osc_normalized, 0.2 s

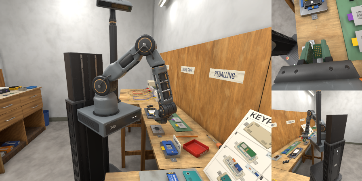R 284 259 68, -53 53 -67, 71 71 1, 26. Base. Camera 678 -438 434, -64 73 -22, 75 66 1

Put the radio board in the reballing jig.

[0.015, -0.152, -0.034, 0.000, 0.000, 0.000, 0.49, 0.000, 0.000, 0.000]
